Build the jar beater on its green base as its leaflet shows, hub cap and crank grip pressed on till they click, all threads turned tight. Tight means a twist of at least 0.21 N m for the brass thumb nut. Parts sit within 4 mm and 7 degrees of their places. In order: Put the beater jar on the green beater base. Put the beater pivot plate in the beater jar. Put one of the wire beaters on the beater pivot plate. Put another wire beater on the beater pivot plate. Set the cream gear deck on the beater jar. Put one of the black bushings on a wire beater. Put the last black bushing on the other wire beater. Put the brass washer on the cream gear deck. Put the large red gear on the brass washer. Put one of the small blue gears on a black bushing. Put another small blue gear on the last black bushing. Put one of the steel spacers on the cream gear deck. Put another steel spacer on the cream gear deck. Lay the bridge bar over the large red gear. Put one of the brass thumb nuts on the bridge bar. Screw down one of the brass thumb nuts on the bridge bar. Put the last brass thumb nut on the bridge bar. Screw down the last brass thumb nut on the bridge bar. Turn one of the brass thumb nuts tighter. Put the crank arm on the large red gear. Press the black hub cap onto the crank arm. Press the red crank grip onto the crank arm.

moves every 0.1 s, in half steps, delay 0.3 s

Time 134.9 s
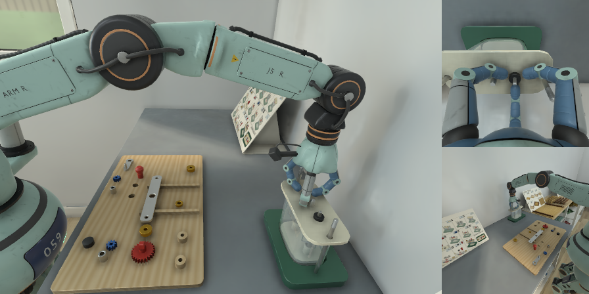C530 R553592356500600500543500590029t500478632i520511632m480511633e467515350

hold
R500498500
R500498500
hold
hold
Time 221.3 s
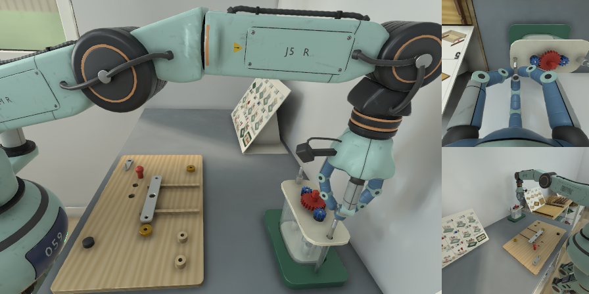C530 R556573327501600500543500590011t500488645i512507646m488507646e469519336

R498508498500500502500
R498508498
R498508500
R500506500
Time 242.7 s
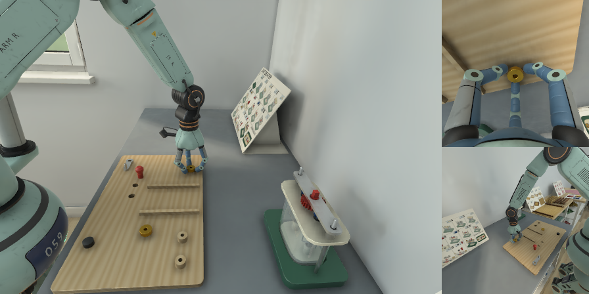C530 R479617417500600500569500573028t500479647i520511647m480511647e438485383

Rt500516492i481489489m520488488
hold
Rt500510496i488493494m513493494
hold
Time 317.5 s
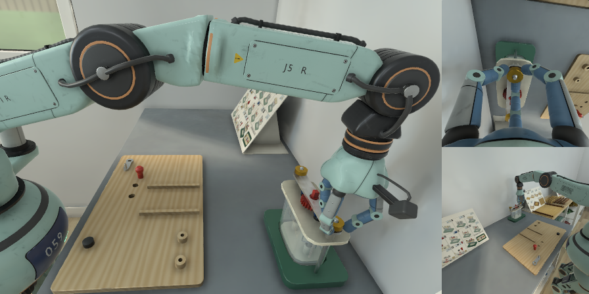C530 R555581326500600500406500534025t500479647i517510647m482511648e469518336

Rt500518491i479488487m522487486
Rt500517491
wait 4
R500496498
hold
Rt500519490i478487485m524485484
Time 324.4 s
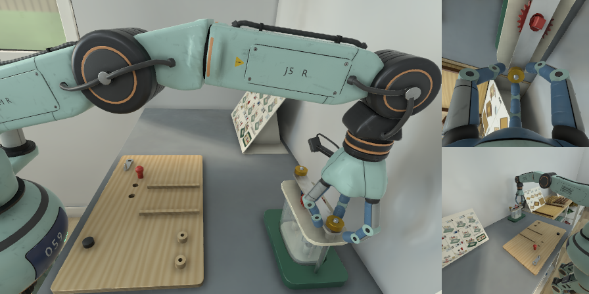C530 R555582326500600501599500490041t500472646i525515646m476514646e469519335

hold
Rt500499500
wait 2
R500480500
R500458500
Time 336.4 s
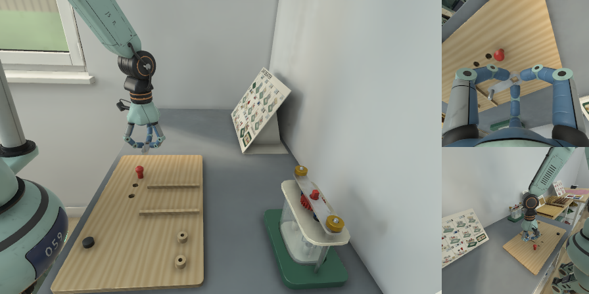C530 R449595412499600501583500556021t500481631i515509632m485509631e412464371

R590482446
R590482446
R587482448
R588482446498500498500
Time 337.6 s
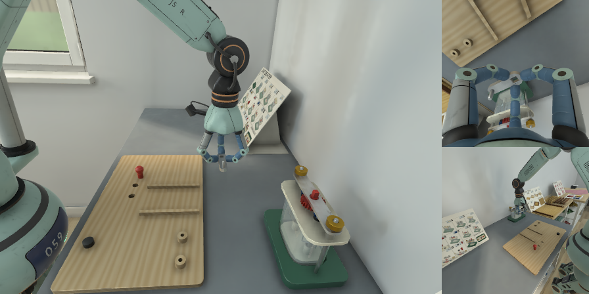C530 R507582376499600501583500556021t500481632i515509632m485509632e434472357

R587482448
R588482446
R586484447
R585486449
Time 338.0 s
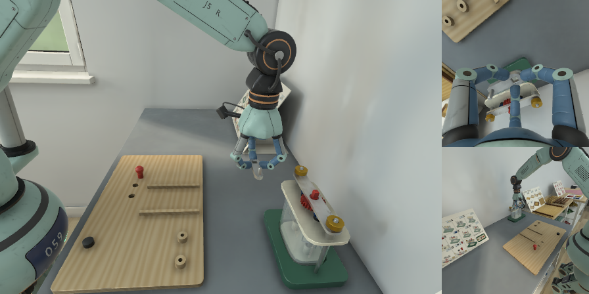C530 R526578364499600501583500556021t500481631i515509631m484509631e445480353

R582490453
R571496457
R548510471498498498500
R525520485
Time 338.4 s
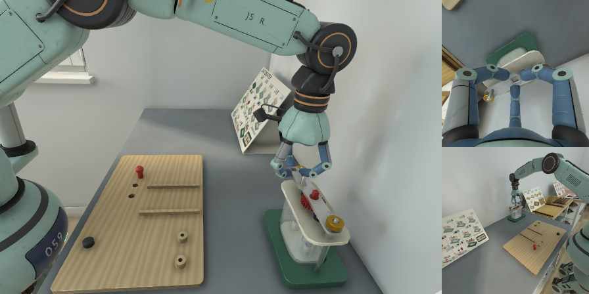C530 R544575352499600501583500556021t500481631i515509631m484509631e457495349

R511514496
hold
hold
R500500500
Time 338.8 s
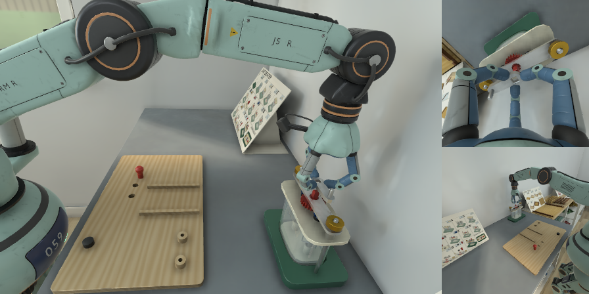C530 R553577346500600500583500556021t500481631i515509631m484509631e466511346

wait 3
R500502500500502500500
R502506500
R502508500500502500500
R502508502500504500500
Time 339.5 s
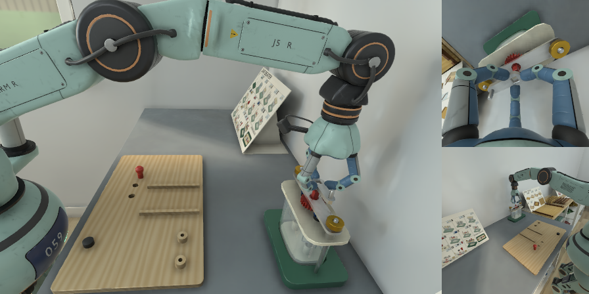C530 R554577346500600500583500556021t500481631i515509631m484509631e467511346

R502508502498504500500
R502510500
R500510500500502500500i488491491m513490490
R500508500500504500500
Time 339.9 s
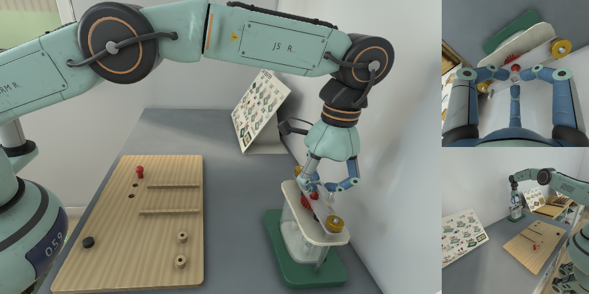C530 R554579347500600500584500554021t500481631i515509631m484509631e467512346

R502506500
R502508500
R500508500
R500508500
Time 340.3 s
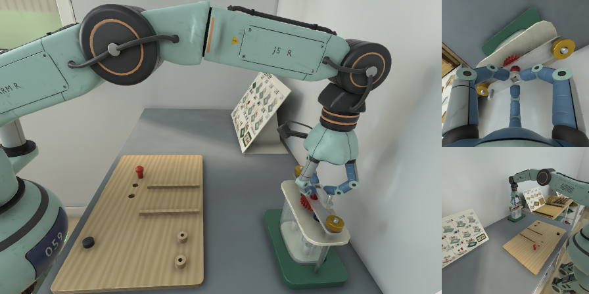C530 R554581347500600499585500552021t500480632i515509631m485508631e467512346

R500508500
R500512500500498500500
R500512500
R500510500500496500500
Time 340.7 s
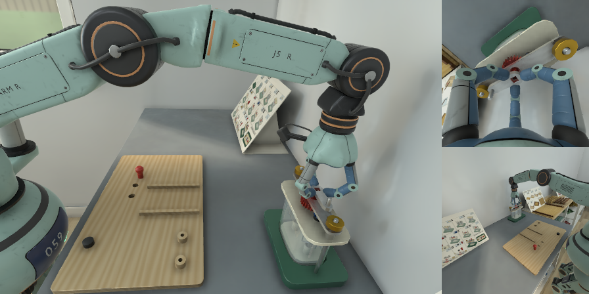C530 R554582347500600499585500552021t500480632i516508631m485508631e467513346

R500508500
R500508500
R500506500
R500504500
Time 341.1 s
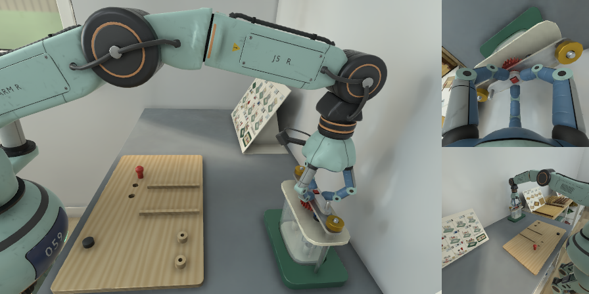C530 R554585347500600499584500554021t500480632i516508631m485508631e467513346

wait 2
Rt500510494i488492492m512490491
R500502500t500505497i494496496m506495496
R500500500t500499500i500500501m501500500
Rt500498500i502501500m498501500
Rt500496500i504502500m496502500
Rt500492501i508505500m492505500
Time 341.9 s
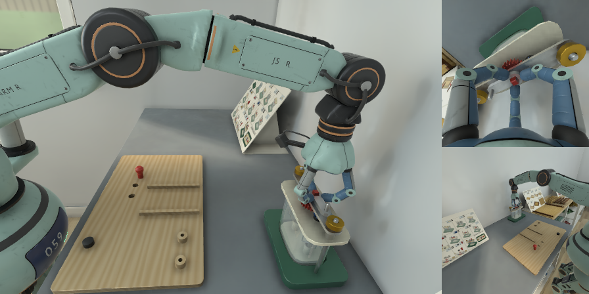C530 R554585347500600499584500554022t500479632i516509632m484508632e467513346

Rt500492500i508505500m492505500
Rt500496501i505504501m495504501
hold
hold
hold
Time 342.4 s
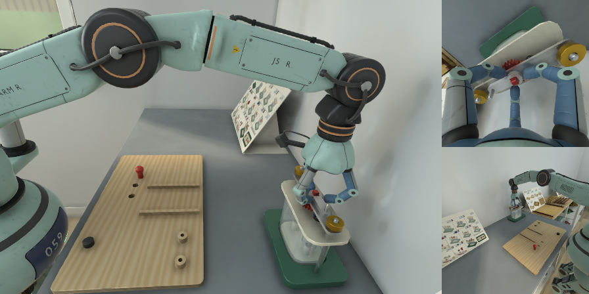C530 R554586347500600499584500554036t500473632i522512632m478512632e467513346

hold
hold
R500498500
R500496500
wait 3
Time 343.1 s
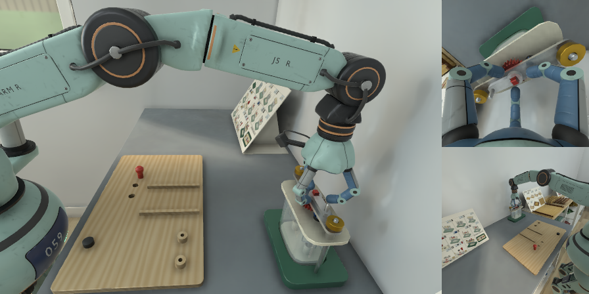C530 R554585347500600499584500554040t500472633i524514633m476514633e467513346

R500470500
R500442500
R500434500
R500444500
R500468500
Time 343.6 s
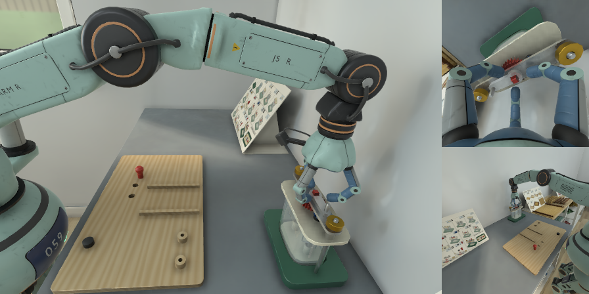C530 R554582347500600499584500554040t500472633i524514633m476514633e467513346

hold
hold
R500500500
Rt500494506i505503506m495503506
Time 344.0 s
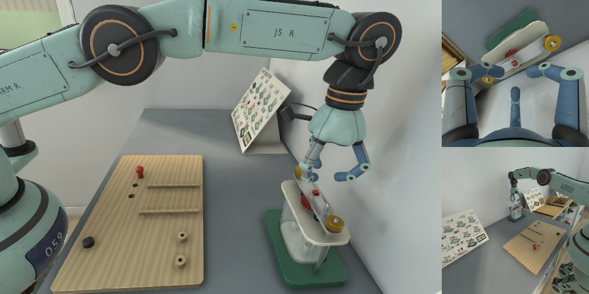C530 R554571347501600499584500554040t500472633i524514633m476514633e467513346

Rt500480513i520511514m480511514
Rt500462515i532518515m468518515
Rt500455508i537521509m463521509
Rt500466501m474515502
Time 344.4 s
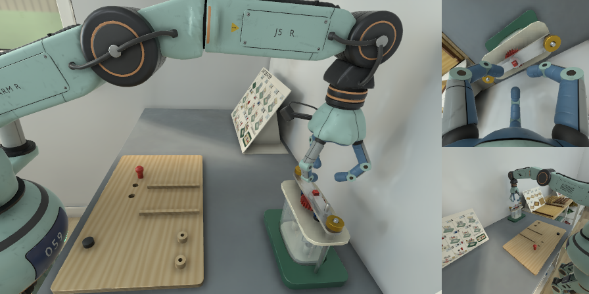C530 R554571347500600499584500554046t500469636i527516636m473516636e467513346

Rt500481498i518510498m482510498
hold
hold
R492482500t500506500i496498499m504498499
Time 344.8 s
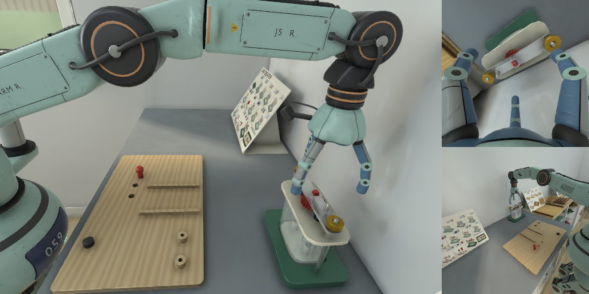C530 R554571347500600499584500554135t500422647i565537648m435537648e467513346

R482466499t500515500i490495500m510495500
R466470498t500512500i490495500m510495500
R450484496t500510499i491495499m509495499
R434498495t500505499i491495499m509495499
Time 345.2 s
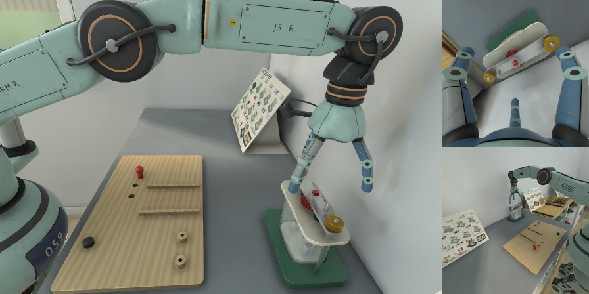C530 R553568347500600499584500554141t500421647i568539647m432539647e467511346

R423512495t500504500i491494500m509494500
R422522495t500505500i490494500m510494500
R424528494t500506500i489494500m511494500
R426530494t500508500i490494500m510494500
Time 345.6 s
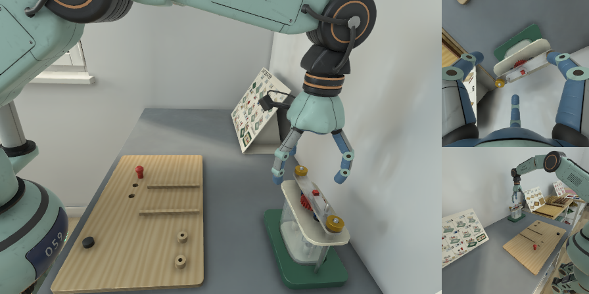C530 R541566346501600499584500554113t500435646i555532646m445532646e456493346

R425532496t500508500i490494500m510494500
R425532496t500508500i490494500m510494500
R426534494t500508500i490494500m510494500
R428534494t500508500i490494500m510494500
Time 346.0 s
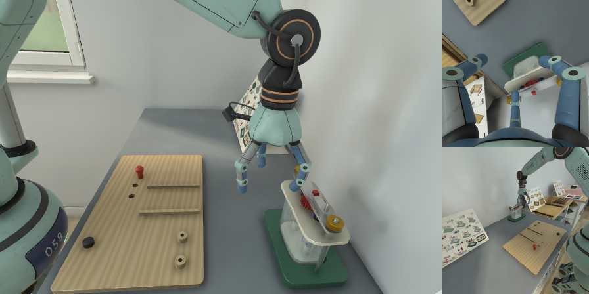C530 R524572345501600499584500554090t500442647i544525647m456525647e444479345

R425534496t500511500i490494500m510494500
R425532496t500512500i489494500m511494500
R426532494t500512500i495498500m504498500
R426534494t500512500i495497500m505498500
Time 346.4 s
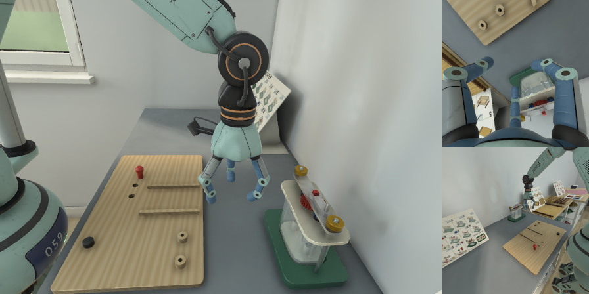C530 R508580344501600499584500554066t500452647i533519647m467519647e434471345

R426536494t500509500i499499500m501500500
R425534496t500506498i489493496m512493496
R427532496t500504500i499499500m501499500
R428534494502500502500t500508498i491495497m509494497
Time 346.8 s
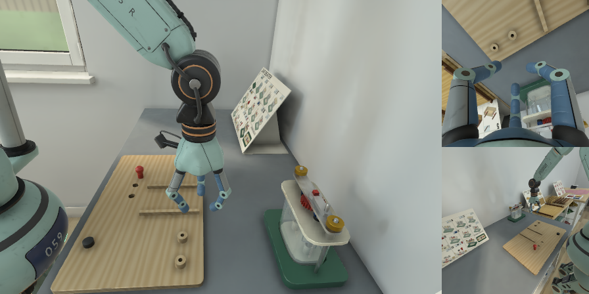C530 R491587343501600499584500554045t500467647i525515647m475515647e426466345

R428536494t500516495i484491492m515491492
R428536494t500501500i503502501m497502501
R432536495t500496502i508505503
R440534497
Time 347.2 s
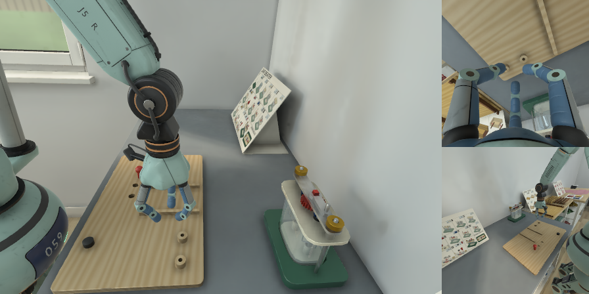C530 R475595343500600500584500554029t500474645i518510645m481511645e421464344

R450530496
R462526497
R474522499
R488514500
